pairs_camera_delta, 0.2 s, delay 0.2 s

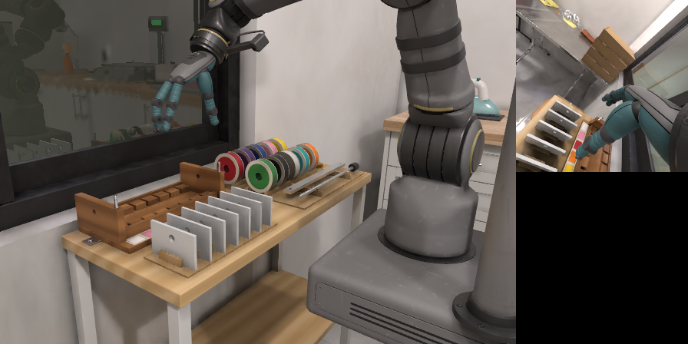R -109 -80 679, 1 97 23, -71 17 -69, 81, tips 13 -10 103, 18 89 104, 3 90 105. Base. Camera 322, 2 -95 -30

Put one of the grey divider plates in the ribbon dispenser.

position x=-8 y=+8 z=-59 rotation rx=+2.2 ry=-10.1 rz=+0.5 | base forward=+0 left=+0 turn_left=+0.0
